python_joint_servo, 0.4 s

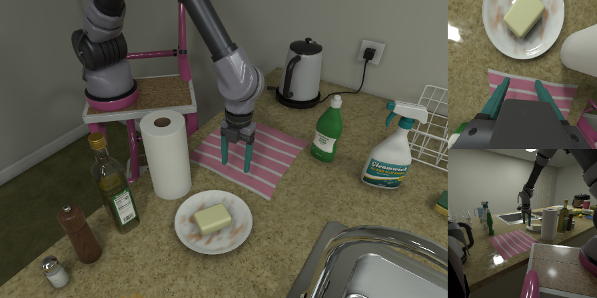R joints -39 34 5 109 -23 42 80, 629 265 90, 6 -4 -100, -62 -79 0, 56. Camera 1235 130 683, -74 13 -66, 17 99 0
arm.servo_j([-0.686, 0.601, 0.089, 1.908, -0.395, 0.731, 1.400])
arm.gripper.move(0.056)

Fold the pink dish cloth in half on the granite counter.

arm.servo_j([-0.778, 0.469, 0.132, 2.205, -0.498, 0.519, 1.317])
arm.gripper.move(0.041)
